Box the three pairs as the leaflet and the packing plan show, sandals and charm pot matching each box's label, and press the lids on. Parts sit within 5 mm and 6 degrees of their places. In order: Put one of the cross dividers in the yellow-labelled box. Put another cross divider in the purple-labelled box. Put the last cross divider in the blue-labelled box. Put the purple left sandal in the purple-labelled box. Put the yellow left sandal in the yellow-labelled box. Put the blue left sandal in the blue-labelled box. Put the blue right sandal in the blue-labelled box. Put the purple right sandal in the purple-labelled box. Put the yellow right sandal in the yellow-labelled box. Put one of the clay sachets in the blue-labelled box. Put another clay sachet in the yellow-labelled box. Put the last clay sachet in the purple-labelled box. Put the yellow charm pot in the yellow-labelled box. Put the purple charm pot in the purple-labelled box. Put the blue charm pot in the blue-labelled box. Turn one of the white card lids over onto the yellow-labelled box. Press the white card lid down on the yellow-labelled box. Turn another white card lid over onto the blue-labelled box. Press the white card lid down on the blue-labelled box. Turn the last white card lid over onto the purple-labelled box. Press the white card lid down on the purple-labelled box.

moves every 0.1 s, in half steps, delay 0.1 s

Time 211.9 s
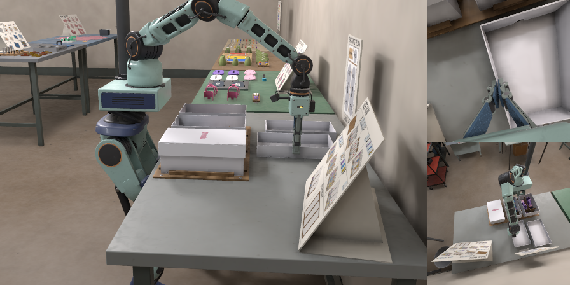C516 R571613644500600499509501600001e497497653

R491400501
R475398503
R453408505
R422434505
R400464507e418434510
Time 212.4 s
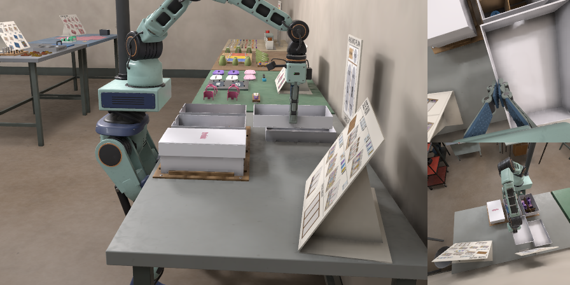C516 R565587645501600500509500600001e485481656

R387482508e415438513
R382492508501498503500e418442521
R384498509e422448529
R384500509e425454536
R384500509e428456544
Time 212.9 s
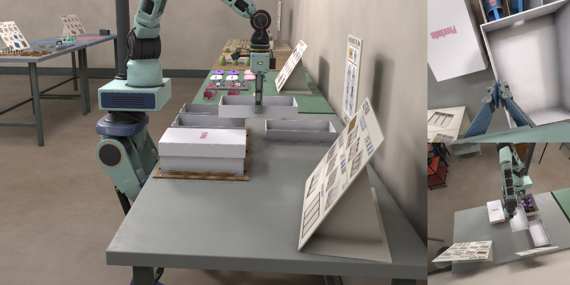C516 R535581647501600499508501600001e462463663

R384500509e432458550
R384500509e437462561
R389502509e447466567
R406514507e465478549
R431530505e482492517
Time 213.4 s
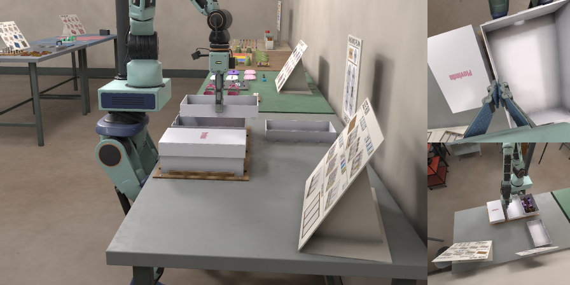C516 R503581650500600499508501600001e444452679

R462540502e497504486
R489538500500500500500e506510468
R500524500e506508474
hold
hold
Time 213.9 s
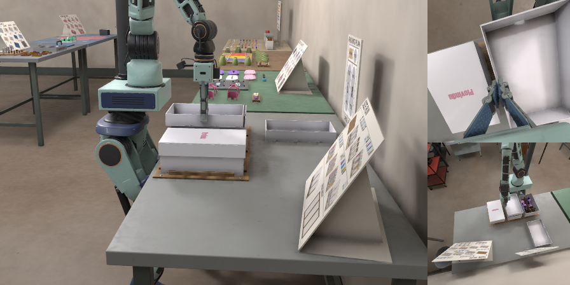C516 R493590651500600500508500600001e443452677

R500502500500500500514
hold
hold
hold
hold
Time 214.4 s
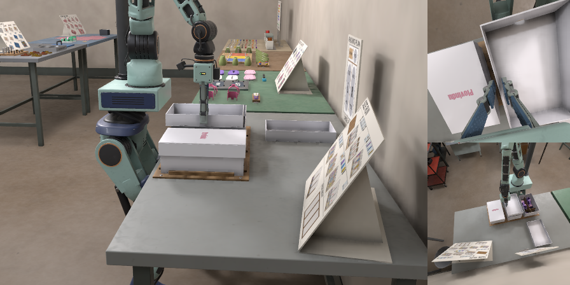C516 R493590651500600500508500600020e443453676

hold
R501466498
R500436506499498502500
R489434539501490513500
R477448573502480527540
R471464598498472536500
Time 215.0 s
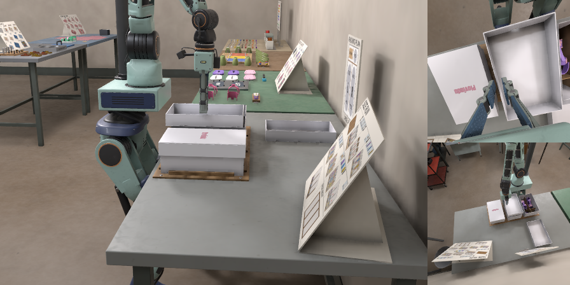C516 R492580654496600499505501600020e442449689

R463480612492468540500
R461486613483464541500
R462488610475464540500
R469490593474468528500e527506466
R474494574475474518500e538510455
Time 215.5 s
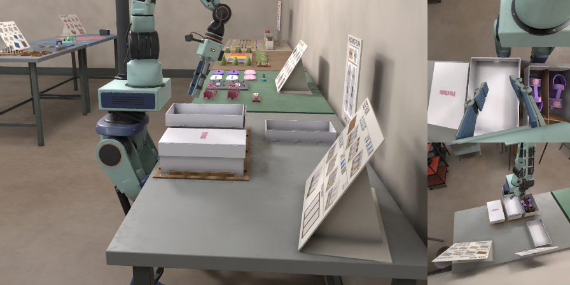C516 R484573683464591481474510596060e447447702

R478496565476478512500
R481498563475476507500
R483498564475476503500
R481498563476476501500
R483498562475476498500
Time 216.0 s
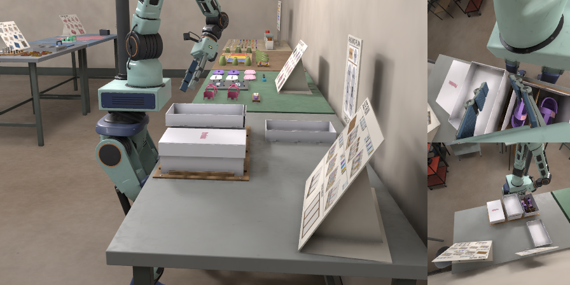C516 R478572702464579450451529582060e462451695

R483500562474476494500
R483500562476474490500
R483500562476472490500
R485504565475470488500e567552611
R484508567475468481500e550560632
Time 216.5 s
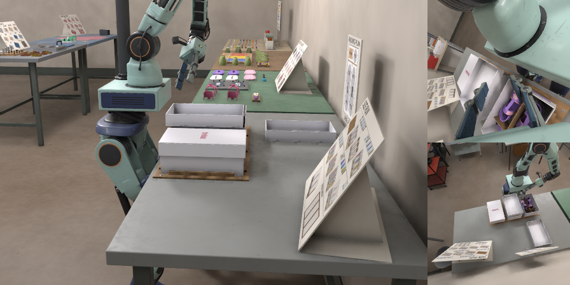C516 R473572719485565425436551558060e486461713

R483508569477466478500e523562645
R500500500500500500500
hold
hold
hold
